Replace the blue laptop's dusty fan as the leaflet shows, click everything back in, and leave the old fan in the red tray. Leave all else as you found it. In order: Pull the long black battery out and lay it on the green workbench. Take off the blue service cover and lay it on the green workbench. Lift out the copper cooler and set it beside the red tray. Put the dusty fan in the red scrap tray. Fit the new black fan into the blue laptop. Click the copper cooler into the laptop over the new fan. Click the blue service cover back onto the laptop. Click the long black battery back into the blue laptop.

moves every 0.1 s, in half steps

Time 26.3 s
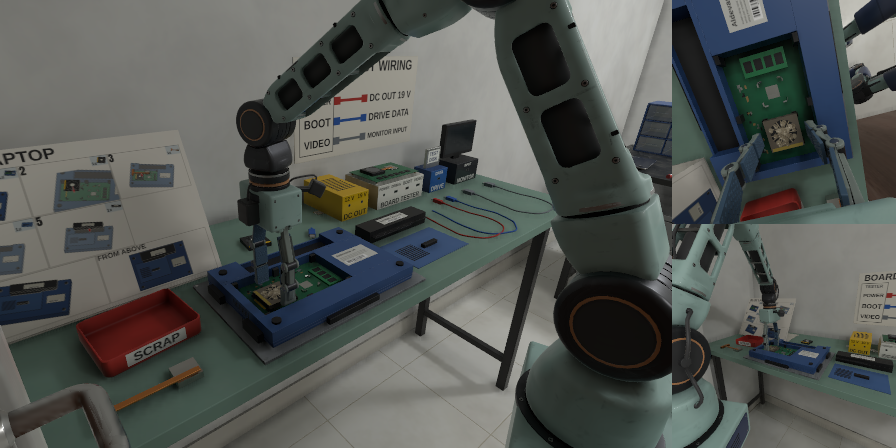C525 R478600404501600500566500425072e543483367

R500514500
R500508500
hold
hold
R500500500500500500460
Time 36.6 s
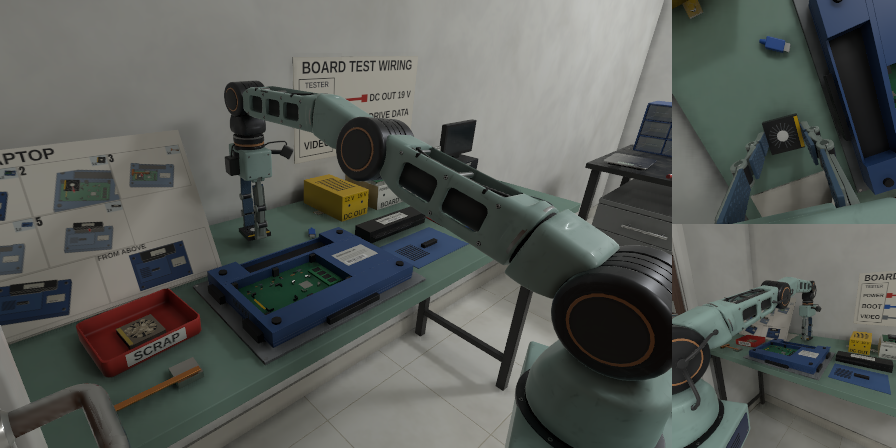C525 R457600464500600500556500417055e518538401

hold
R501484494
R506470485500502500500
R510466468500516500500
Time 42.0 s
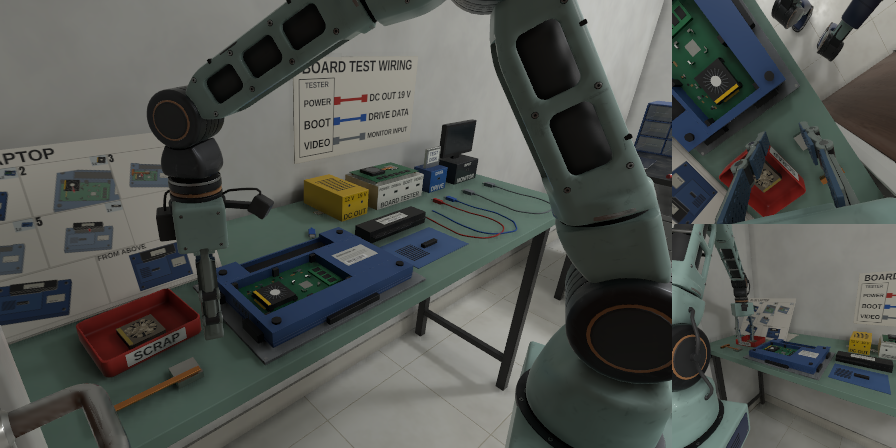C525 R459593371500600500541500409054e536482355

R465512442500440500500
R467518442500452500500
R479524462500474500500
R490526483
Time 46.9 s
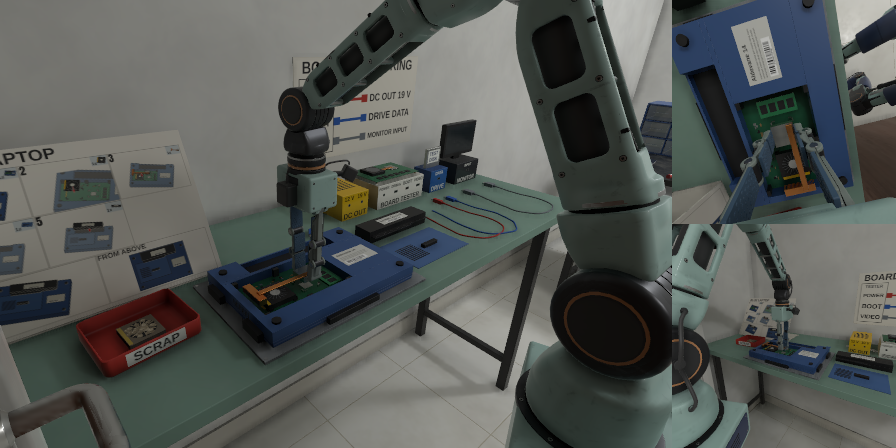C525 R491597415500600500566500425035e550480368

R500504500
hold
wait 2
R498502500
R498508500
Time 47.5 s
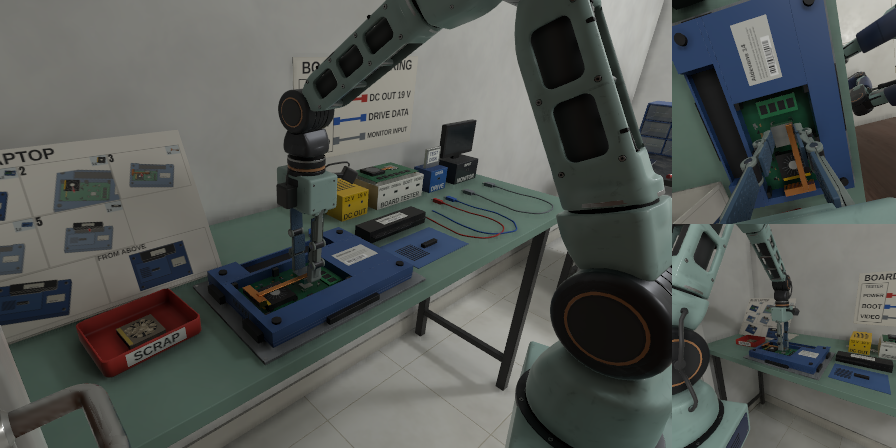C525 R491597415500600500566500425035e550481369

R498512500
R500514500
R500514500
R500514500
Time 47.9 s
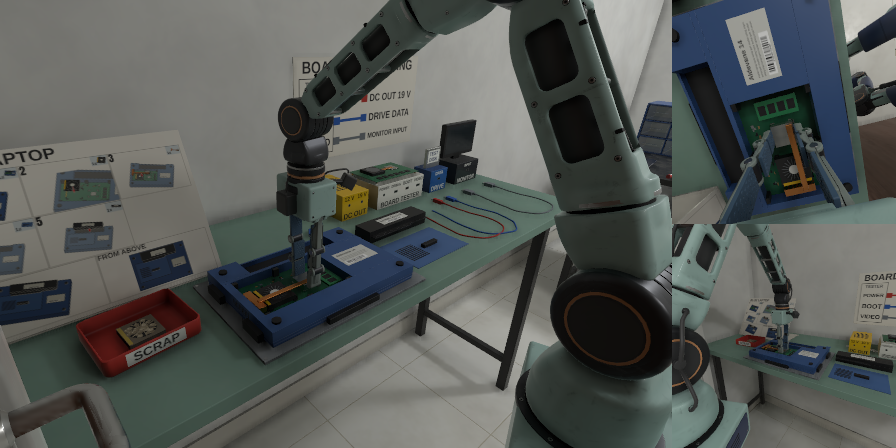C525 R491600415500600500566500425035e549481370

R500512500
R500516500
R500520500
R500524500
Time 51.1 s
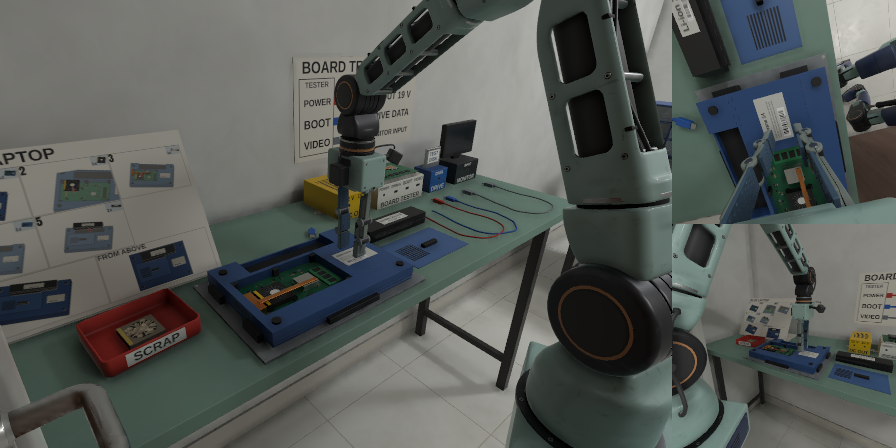C525 R514593433499600500565500424034e559479371

R587500565
R585500565
R586500567
R585500565
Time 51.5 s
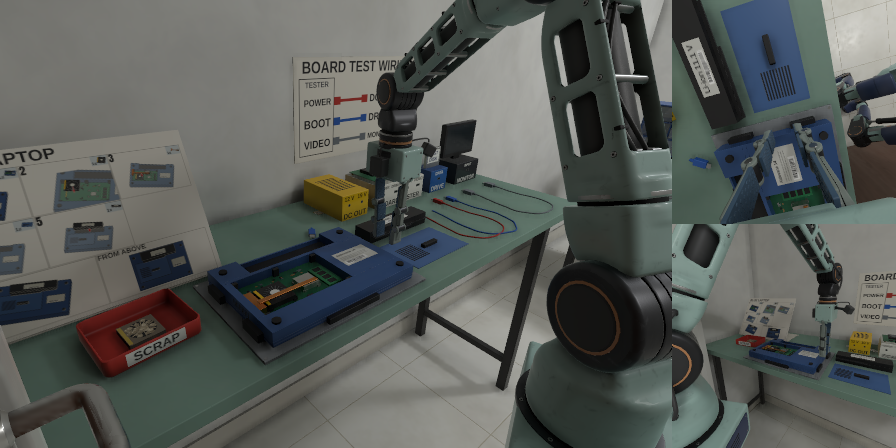C525 R533592448500600500566500424034e564481377

R585502565
R587504565
R582510560
R571516555
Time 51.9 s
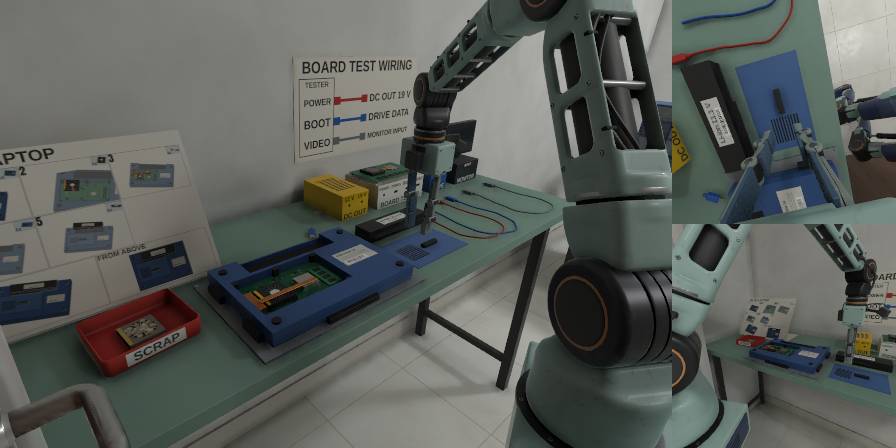C525 R552593461499600499566500424034e569485385

R553522542
R530528522
R509522506
hold
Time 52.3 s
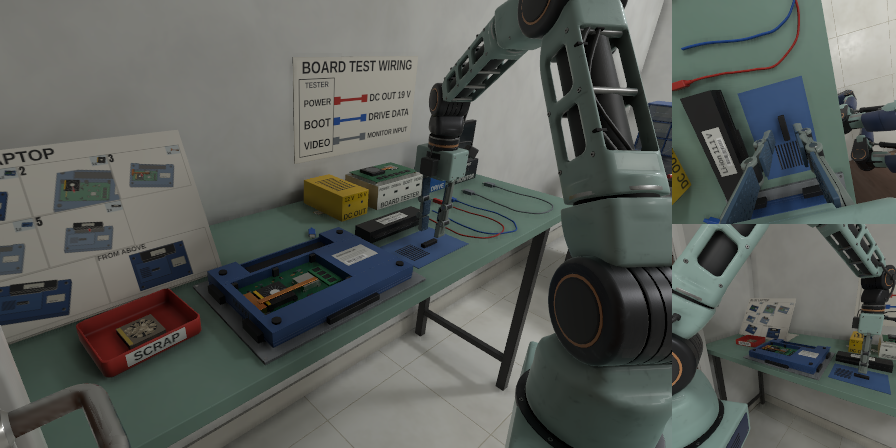C525 R560599467500600500565500424034e572488391

R500502500
hold
hold
hold
R498510500
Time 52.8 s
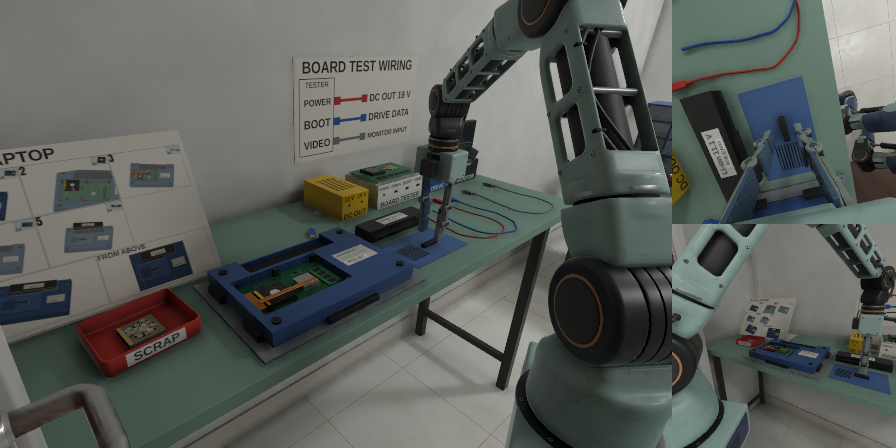C525 R560599467500600500565500424034e571488390

R499520498
R499524498
R500522500
R500518502
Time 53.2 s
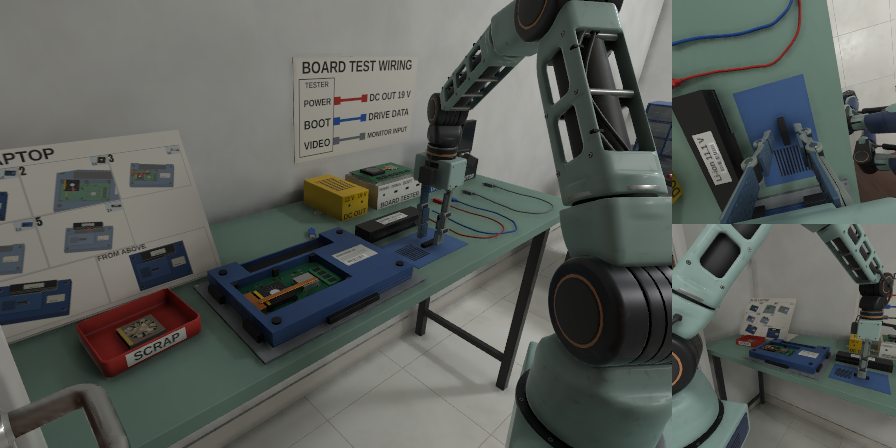C525 R559603467500600500565500424034e571489392

R500512500
R500506498
R500502500
hold
R500500500500498500466
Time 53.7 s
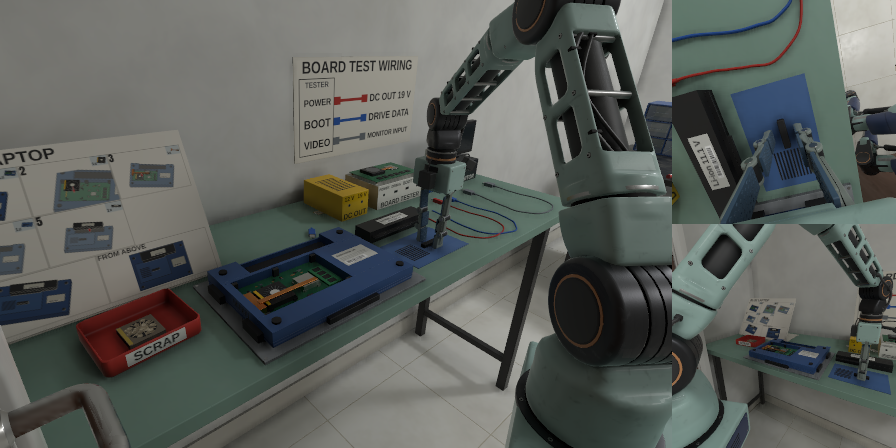C525 R559605467500600500565500424034e571490393

hold
hold
hold
hold
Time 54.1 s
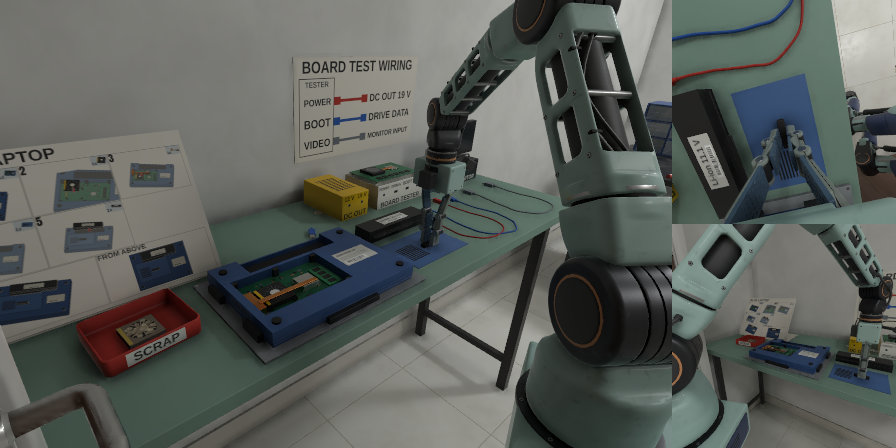C525 R559605467500600500566500425012e571490393

hold
hold
R500492500
R500484500
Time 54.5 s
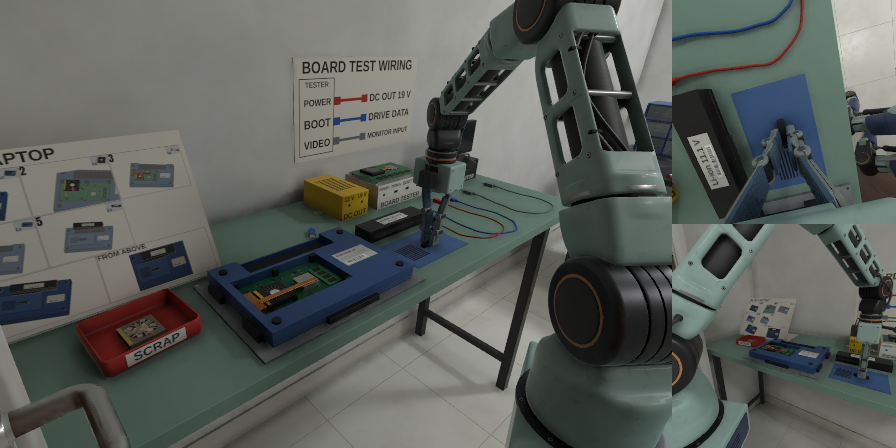C525 R559605467500600500566500425011e571490393

R500480500
R500482500
hold
R500496500
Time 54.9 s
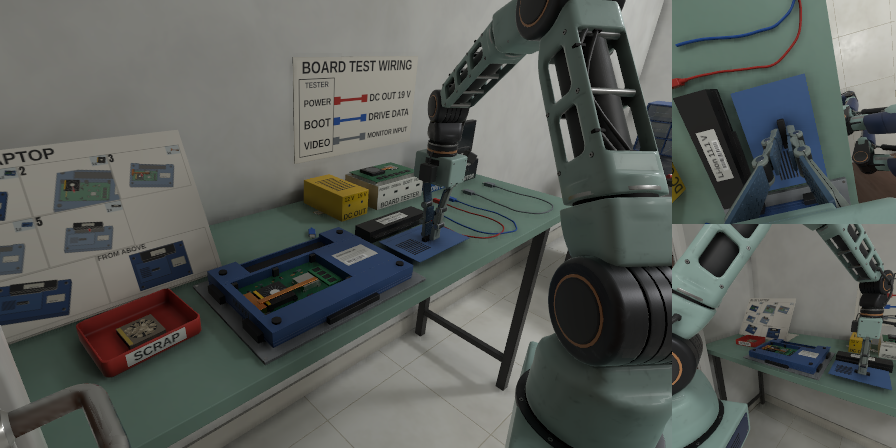C525 R559601467500600500566500425011e571489391

hold
hold
R498482500
R491464494
R472450479
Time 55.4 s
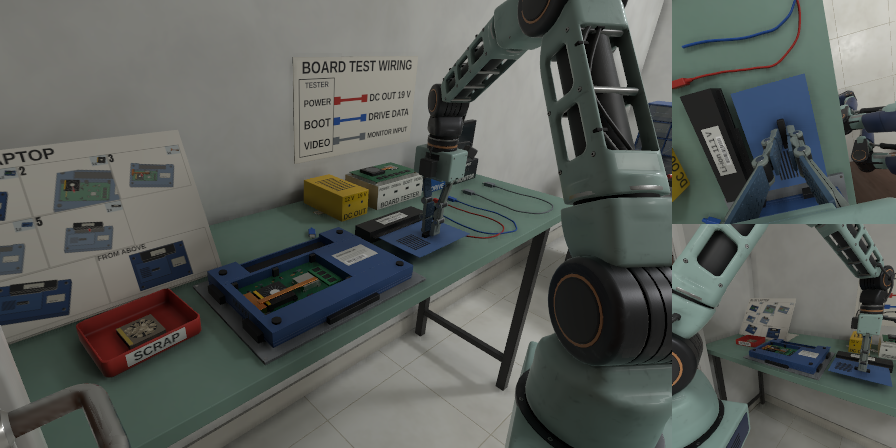C525 R559597467500600500566500425011e571487389

R452446463
R434458450
R424476441
R419490438
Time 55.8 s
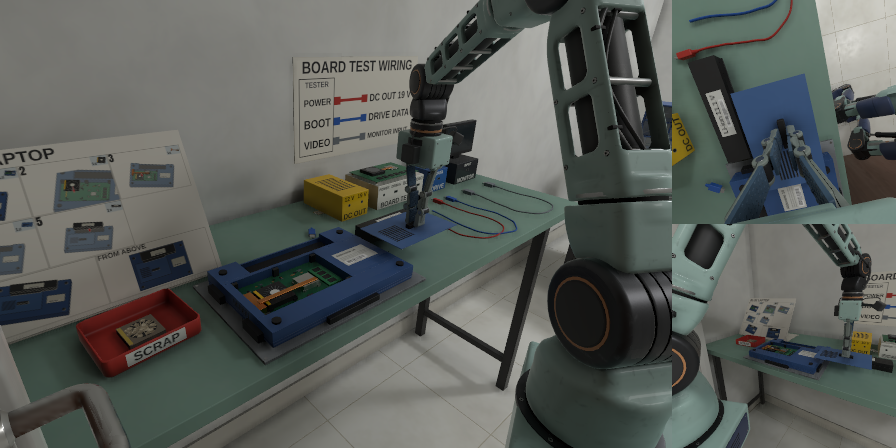C525 R545589457500600501566501425011e568482380

R417496436498500500500
R417500436
R417500438
R417500438
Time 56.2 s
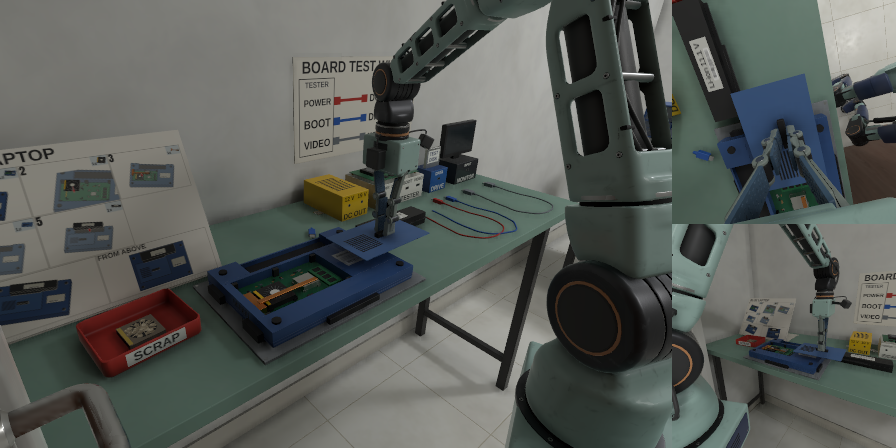C525 R527588442501600500566500425011e563479373

R419500438
R419498438
R415498435
R419500436
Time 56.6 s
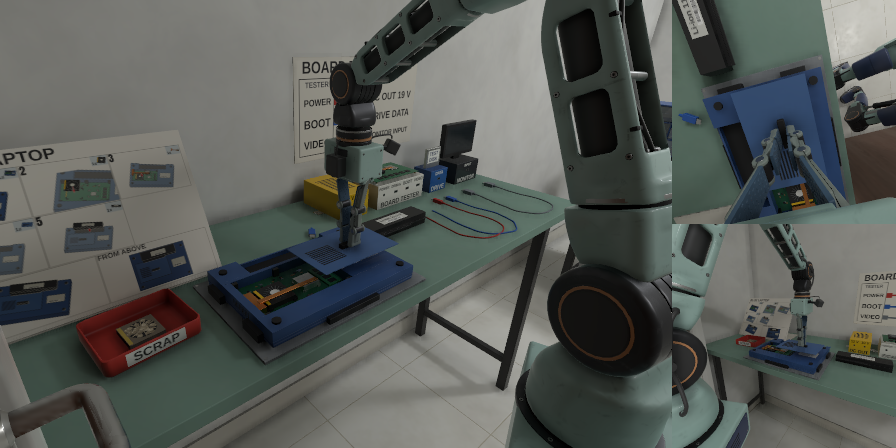C525 R509588429501600500566500425011e558478368

R419502438
R420506441
R427512444
R448518460
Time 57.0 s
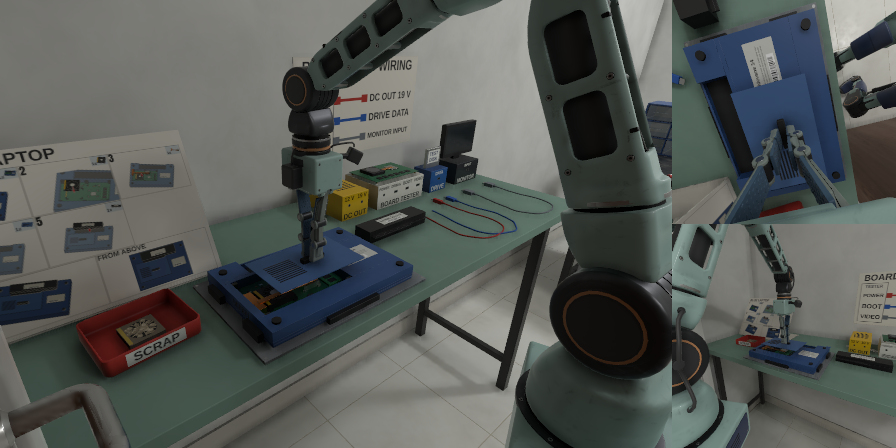C525 R492589415501600500566499425011e552479366

R470522478
R488522491
R497516497
R502508500
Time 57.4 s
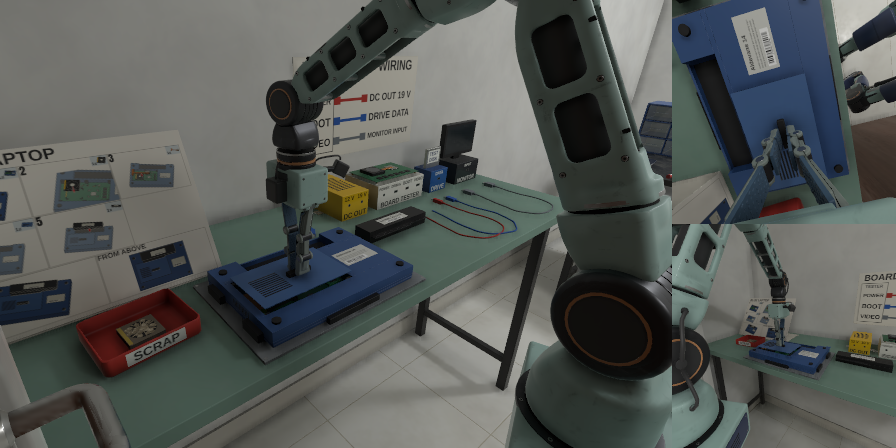C525 R488594412501600500566500425011e549480367

hold
R500500500
hold
hold
hold
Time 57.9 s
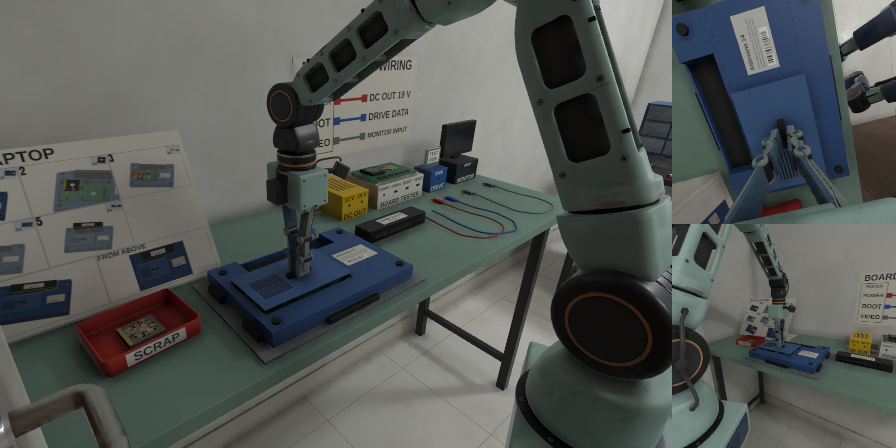C525 R488594412501600500566500425011e549480368

R500504502
R500508502
R500512500
R500512500
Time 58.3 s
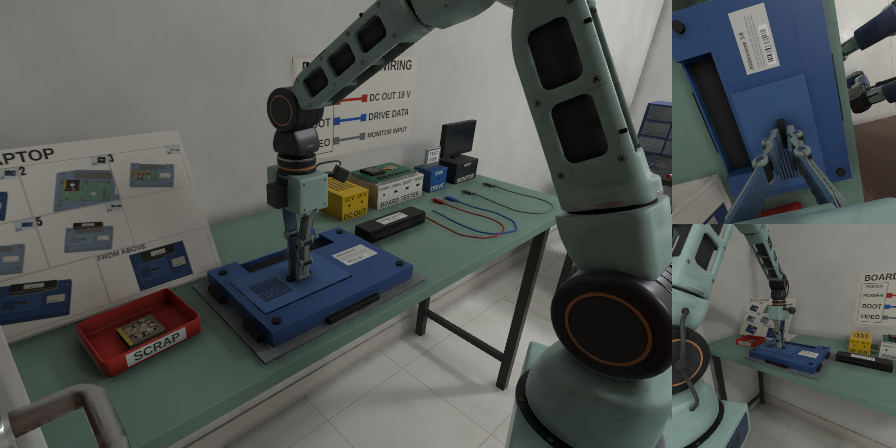C525 R488596412501600500566499425011e548481368

R500512500
R500514502
R500520500
R500524500
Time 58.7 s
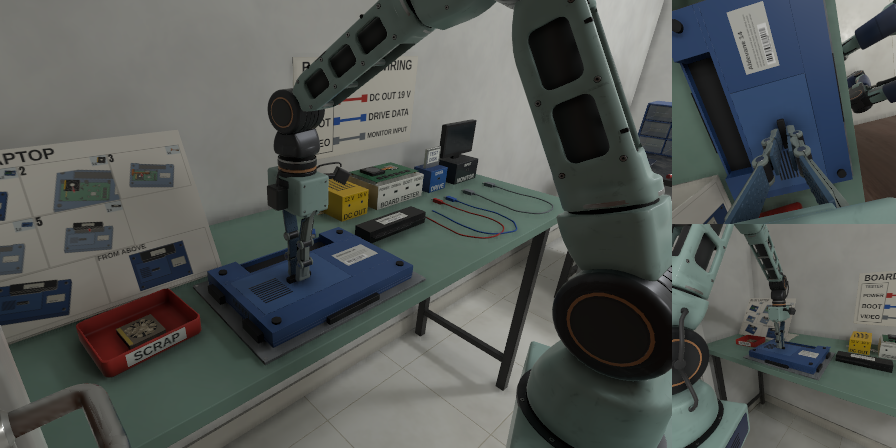C525 R488597412500600500566500425011e548481369

R500524502
hold
hold
R500516502
R500510502
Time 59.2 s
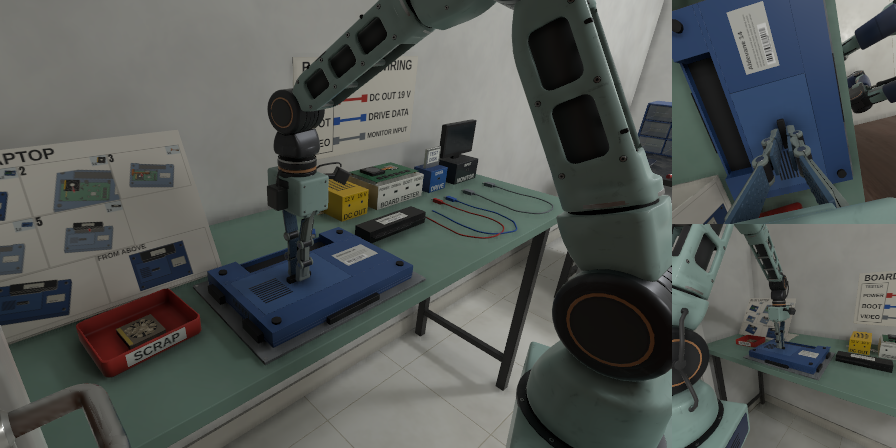C525 R488597412500600500566500425011e548481369

R500502502
R500496502
hold
hold
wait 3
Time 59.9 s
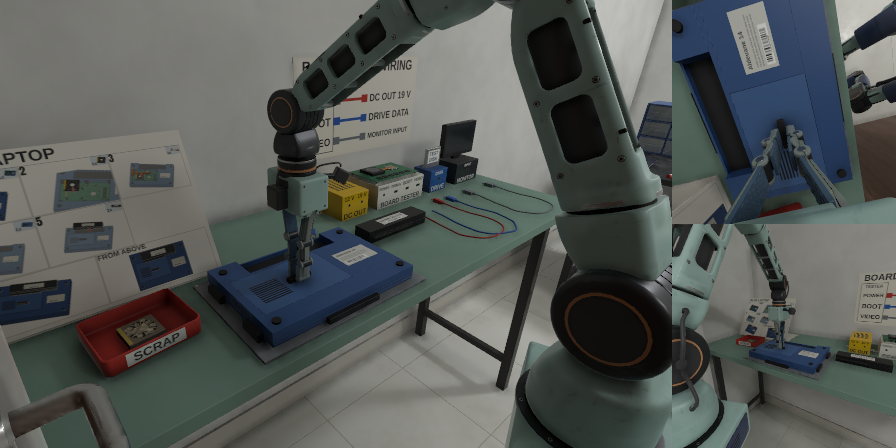C525 R488597412501600500566500425011e548481368

R500496502500500500523
hold
hold
hold
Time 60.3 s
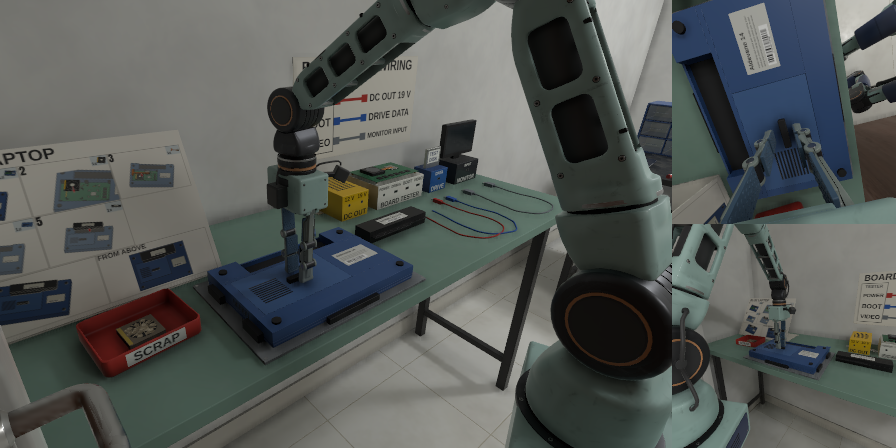C525 R488596413500600500566500425034e548481368

R500500498
hold
R502492500
R501480502
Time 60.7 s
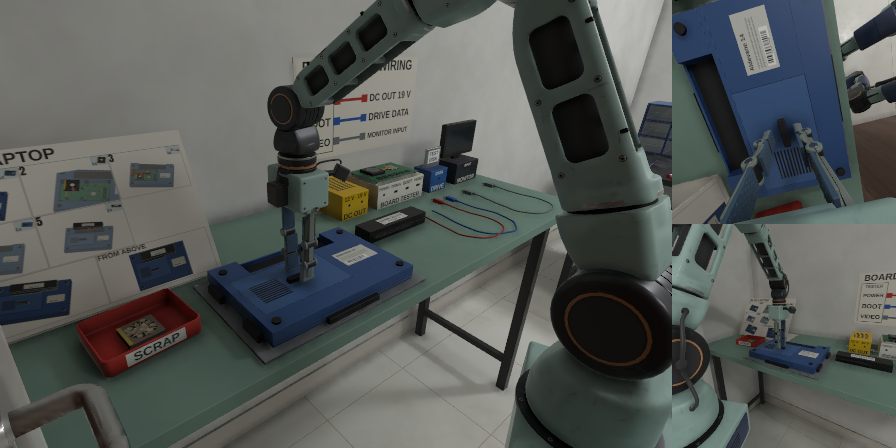C525 R488595413501600500566500425034e549481368

R510474517
R527476540
R544484563500500500536
R555490578
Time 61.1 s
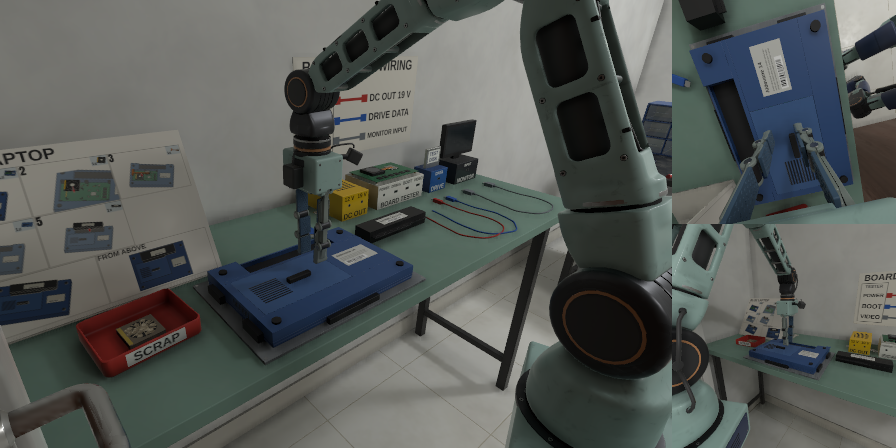C525 R495590423500600500566500425040e552480369

R560496588
R560500589
R562502590
R562500588
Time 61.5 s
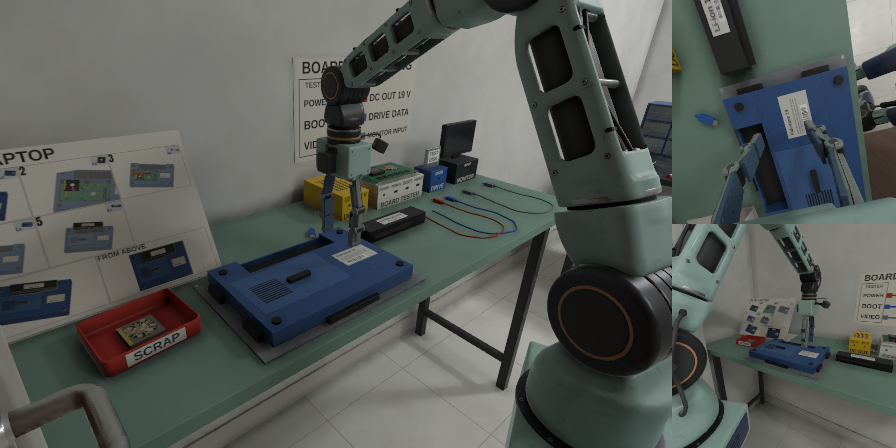C525 R508590442500600499566499425070e555483377

R562500590
R560500588
R560500588
R562500588
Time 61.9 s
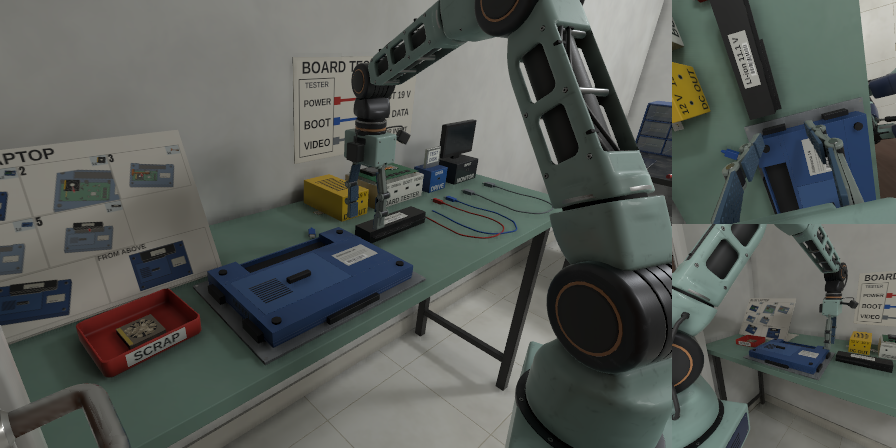C525 R522590462500600499566499425070e558488387

R560502589
R560502589
R559506583
R555512578
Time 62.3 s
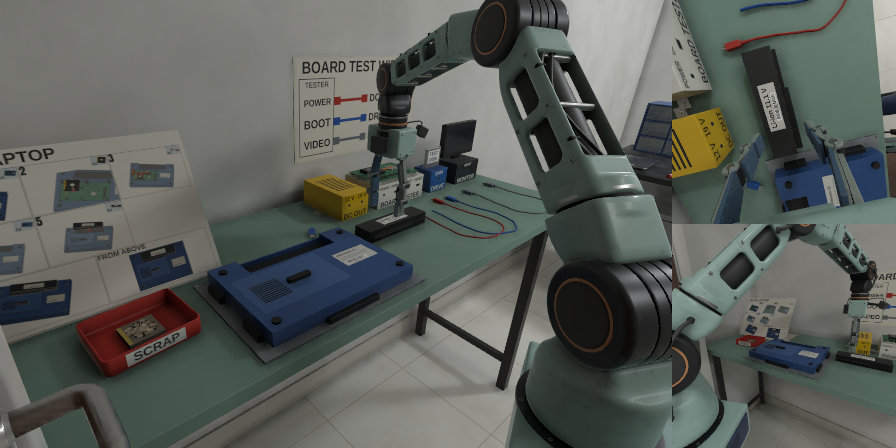C525 R535590481500600499566499425070e561497399

R541516560
R522520535
R509518515
hold
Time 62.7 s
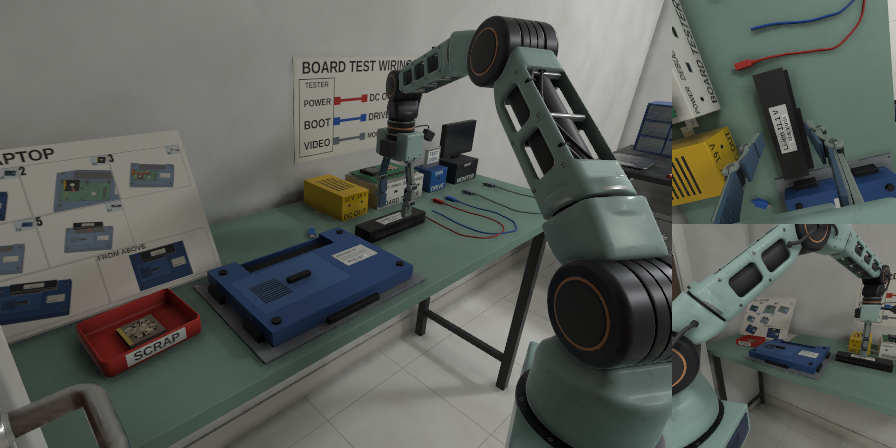C525 R540594488500600500566500425070e563504406

hold
R500498500
hold
hold
R498510500
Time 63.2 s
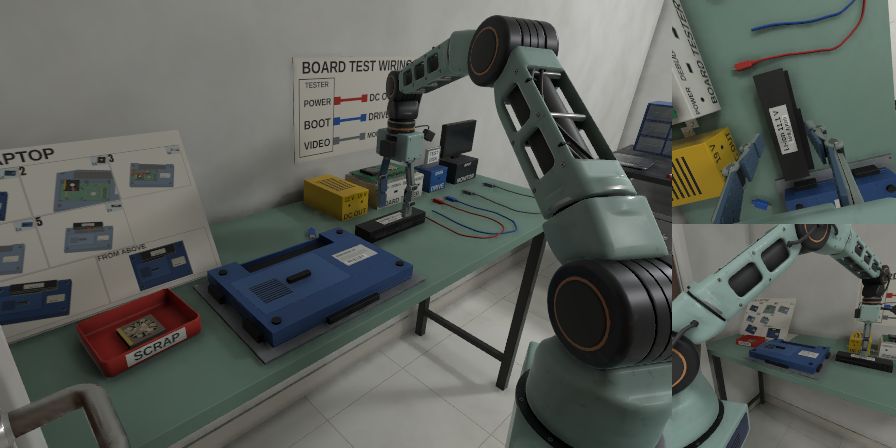C525 R540594488500600500566500425070e563504406

R498520500
R498524500
R500522500
R500518500
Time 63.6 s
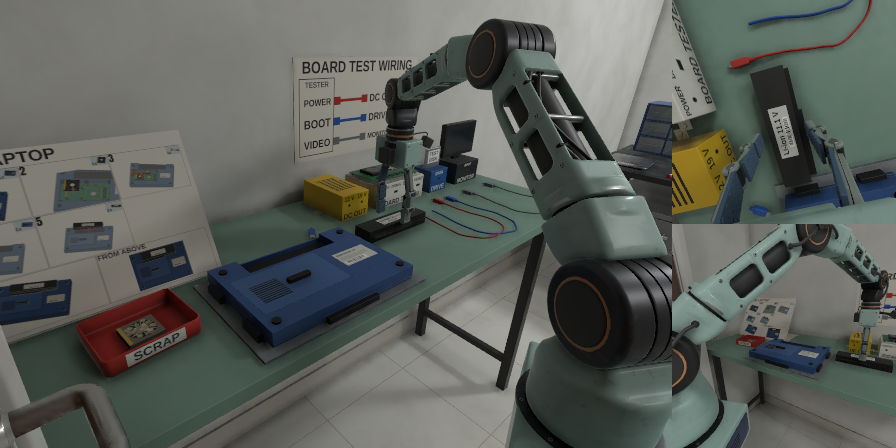C525 R539599488500600500566500425070e563505407

R500514500
R500508500
hold
hold
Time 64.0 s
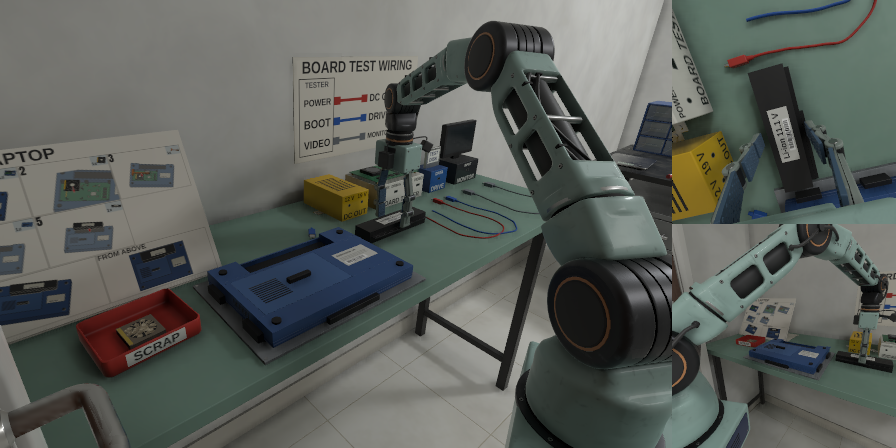C525 R539601488500600500566500425070e563506407

R500500500500500500460
R500500500500500500460
R500500500500500500460
R500500500500500500460
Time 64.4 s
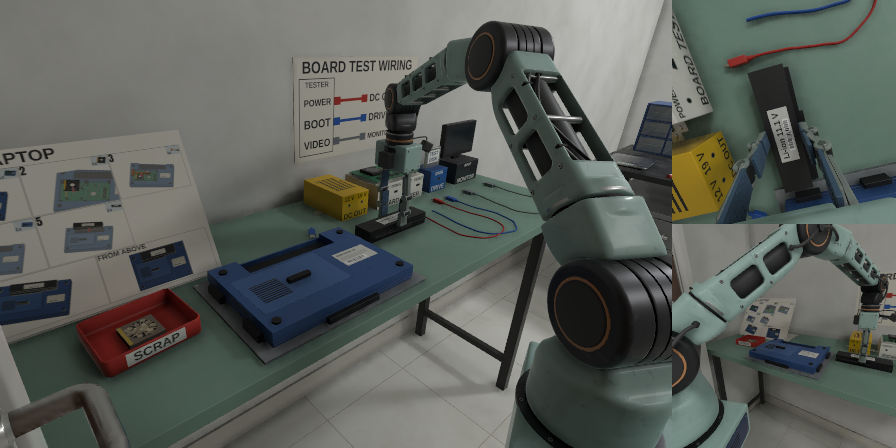C525 R539601488500600500566500425050e563506407

R500500500500500500460
R500500500500500500490
R500494500500500500490
R500482500500500500490
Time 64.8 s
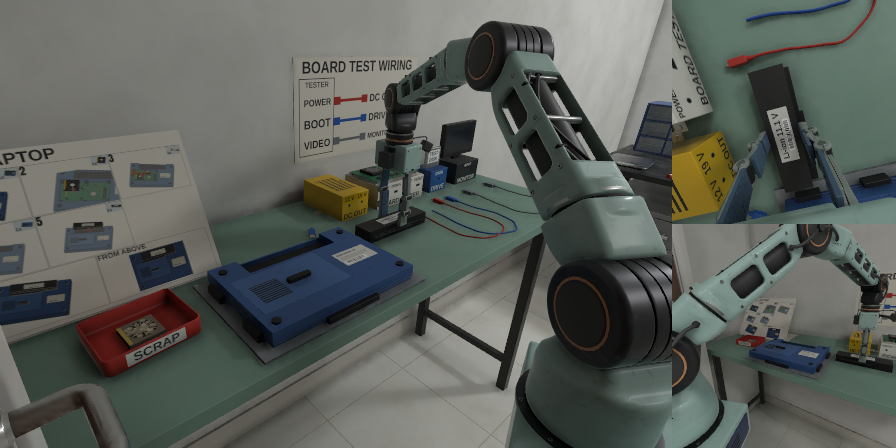C525 R539600488500600500566500425050e563506407

R500470500
R500464500
R500470500
R500484500
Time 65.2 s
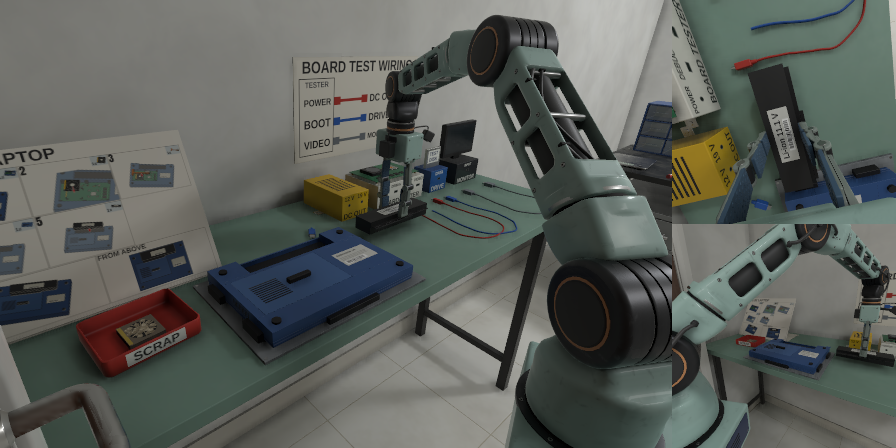C525 R539594488500600500566500425050e563504406

hold
hold
hold
R495480497
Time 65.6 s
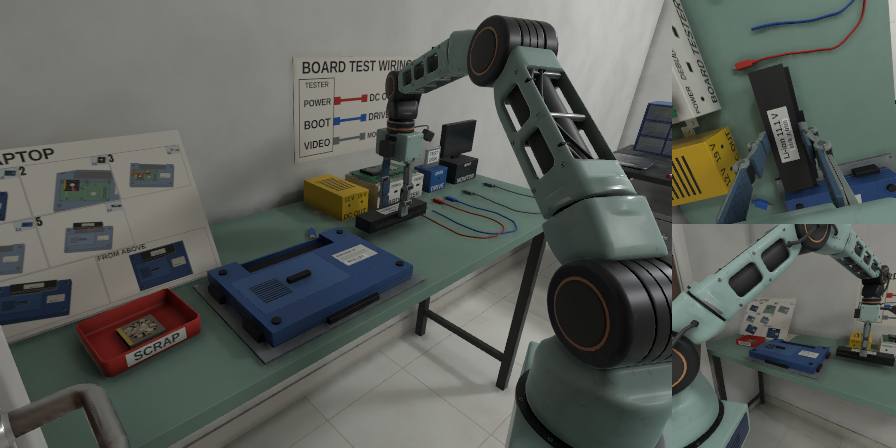C525 R539594488500600500566500425050e563504406

R486460488
R461452467
R437458447
R422472433
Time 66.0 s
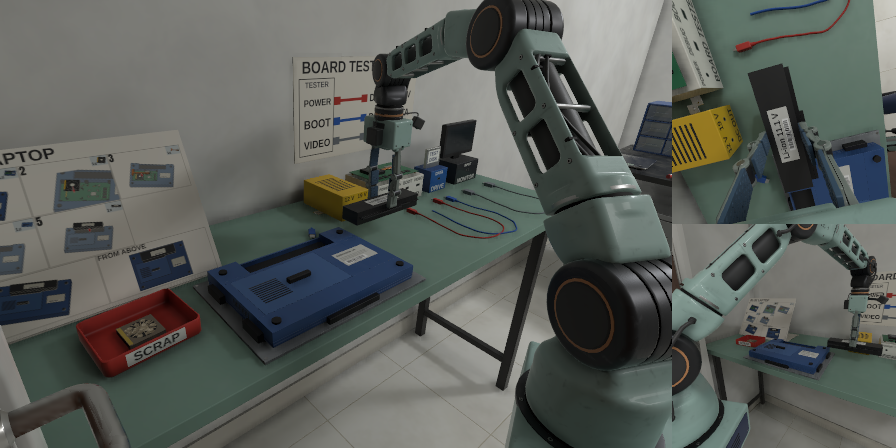C525 R529585480500600501566500425050e560498400

R417486429
R413494428500500500500
R415496429
R417496429
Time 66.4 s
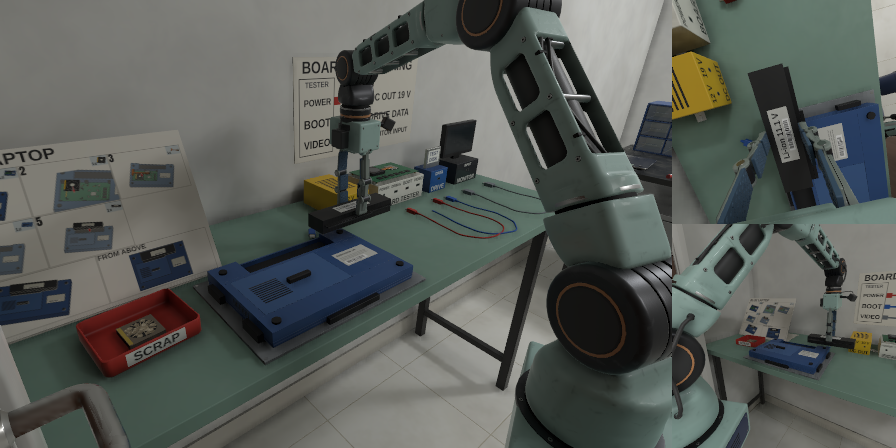C525 R510584464501600501566500425050e554492391

R415498427
R413500426500500500500
R413498428
R417502429
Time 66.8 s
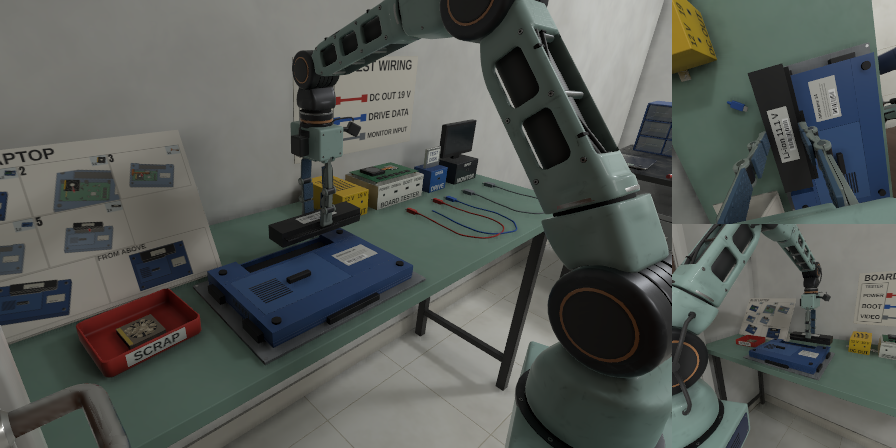C525 R491584448501600501566500425050e547490384

R422508433
R441516450
R464520470
R483522485
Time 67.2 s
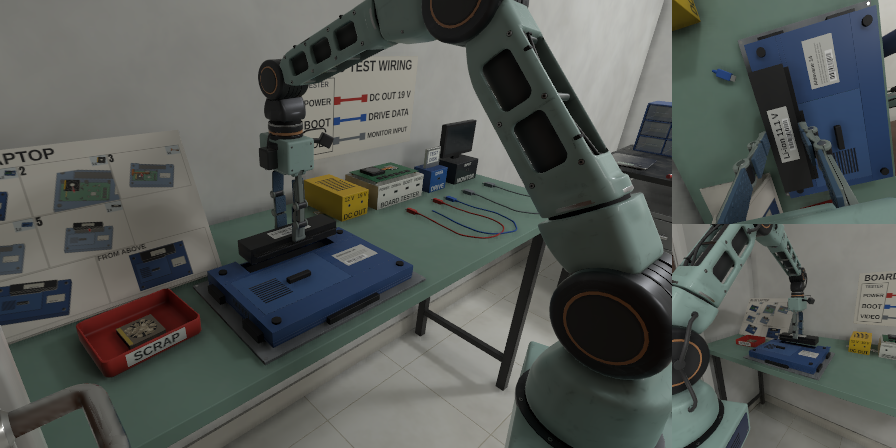C525 R480588438501600501566500425050e541491381

R495518495
hold
hold
hold
R500498500
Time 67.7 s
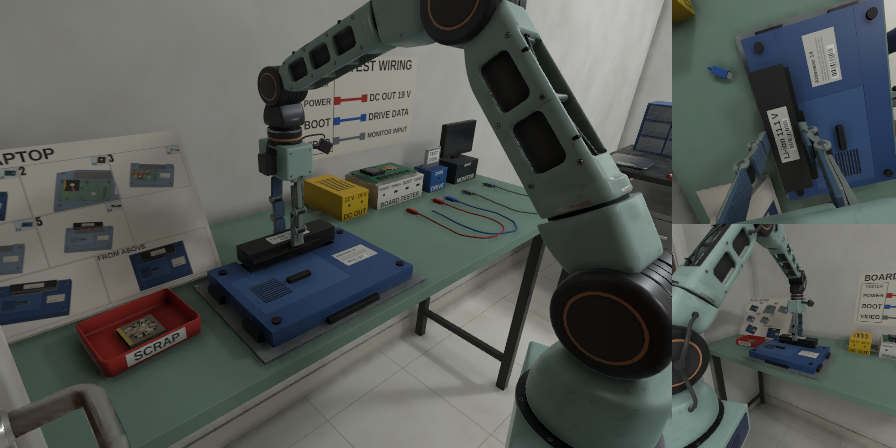C525 R480590438501600501566500425050e540491381

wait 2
R500500500
R500504500
R500510500
R500516500
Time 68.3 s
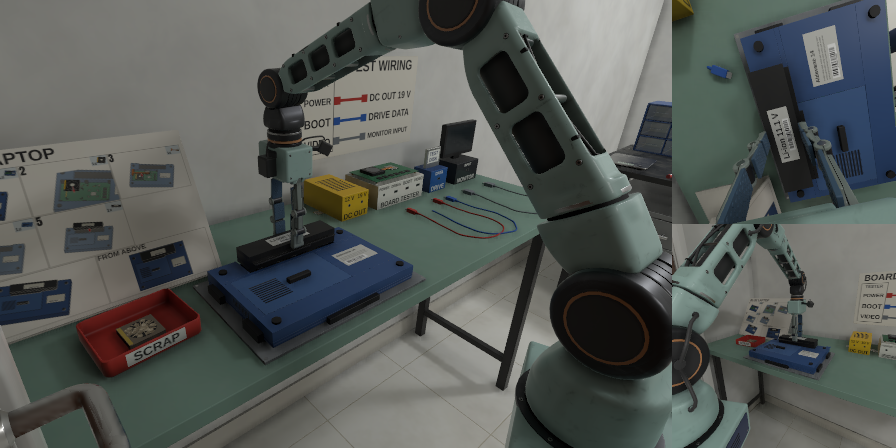C525 R480592438501600501566500425050e540492382

R500520500
R502522500
R502516500
R500520500
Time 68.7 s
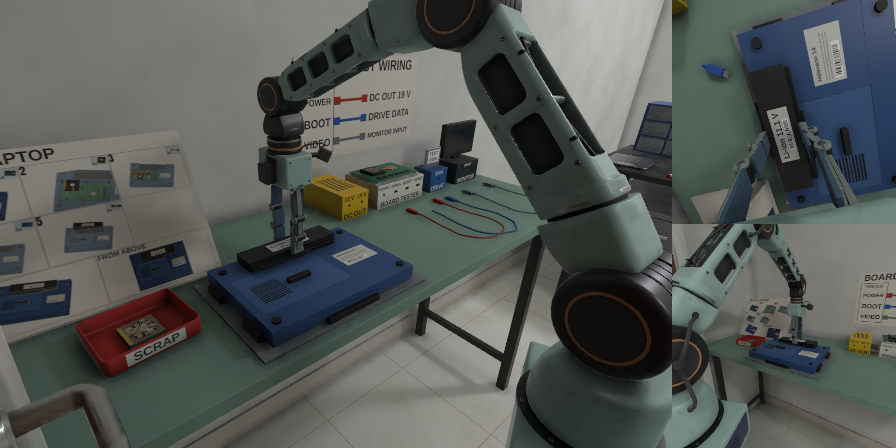C525 R480595438501600501566500425050e539492382

R500522500
R500522500
R500516500
hold
hold
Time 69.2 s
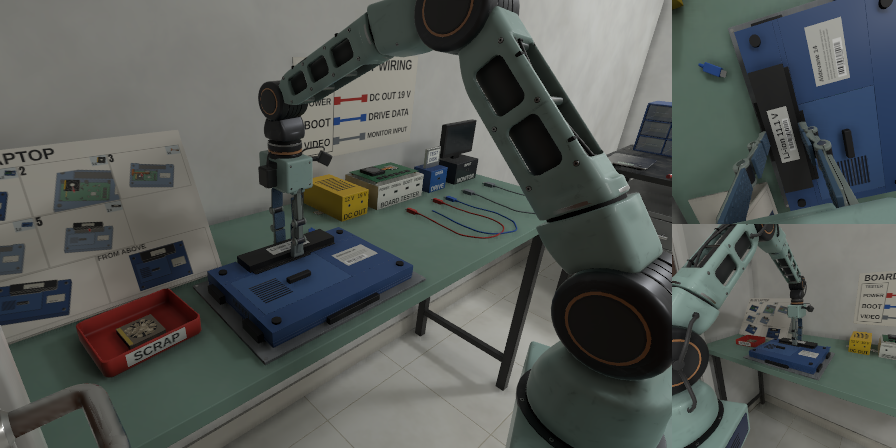C525 R480596438501600501566500425050e539493383

R500506500
R500498500
R500496500
hold
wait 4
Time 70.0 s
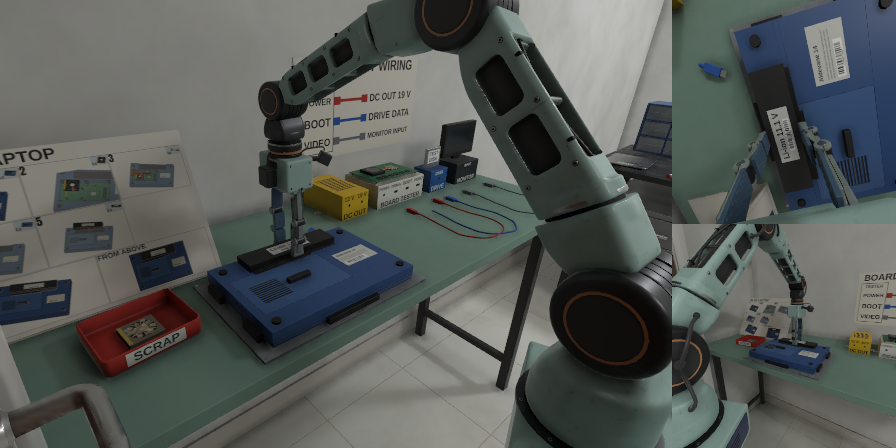C525 R480596438501600501566500425050e539493383

R500498500
R500502500500500500520
hold
hold
hold
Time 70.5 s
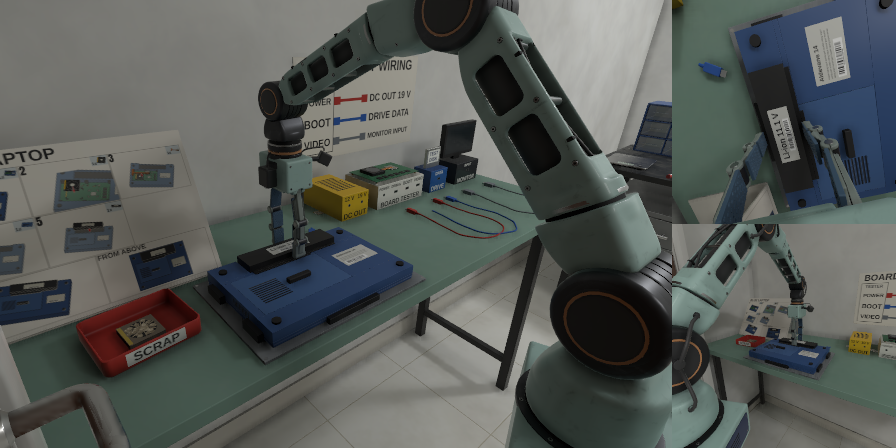C525 R480597438501600501566500425069e539493383

hold
hold
R500498500
R500484500
R500464500
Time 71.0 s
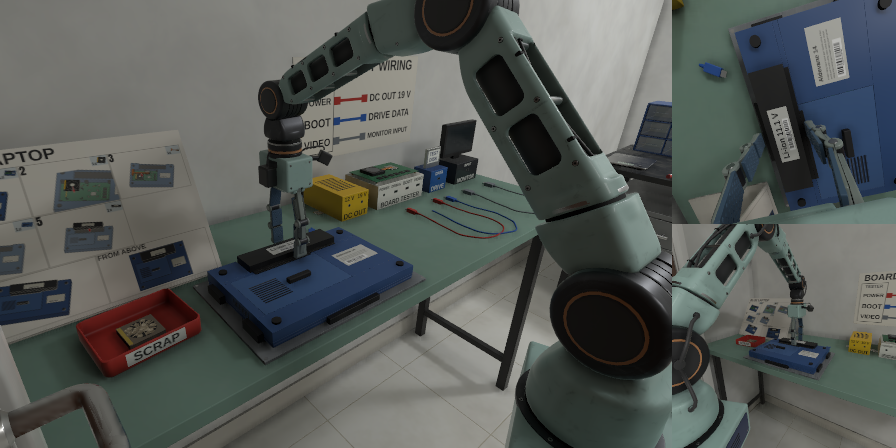C525 R480595438501600501566500425070e539493383

R505438495
R511420488
R523414475
R535422459500500500540
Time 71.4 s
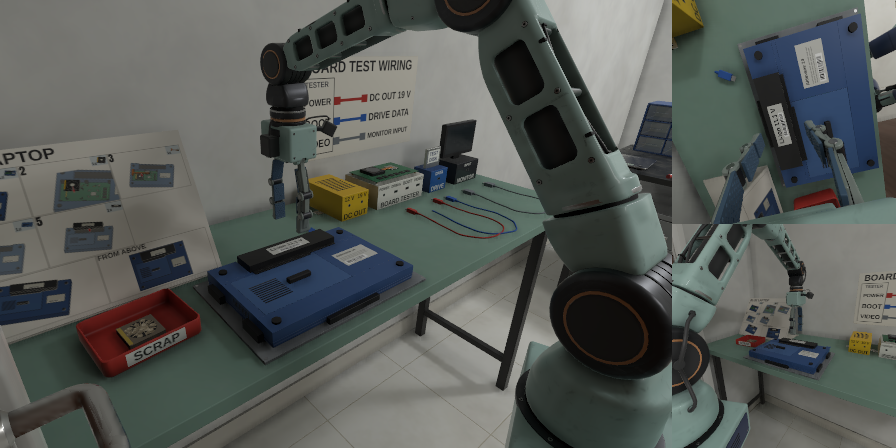C525 R482579435500600501566501425070e544487377

R547436444500500500540
R556450434500500498540
R560462433499500498540
R557472436499500498540
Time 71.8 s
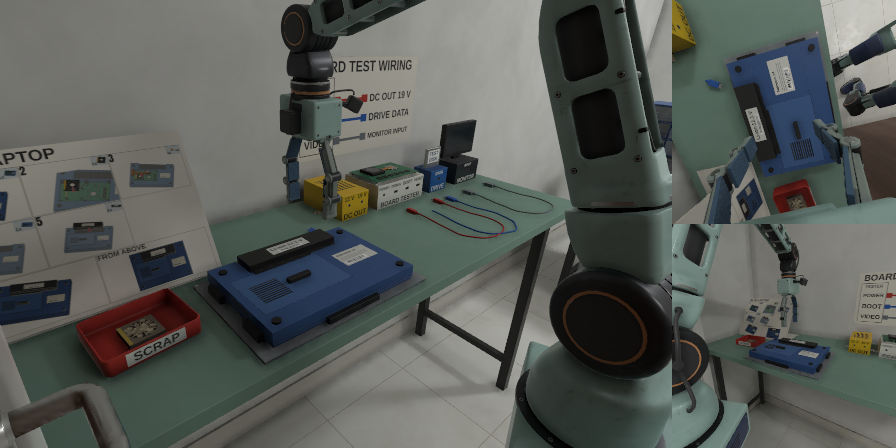C525 R494567422500600502566501425102e556476362

R546482450498500500536
R530488464
R515494483
R505498497499500498500
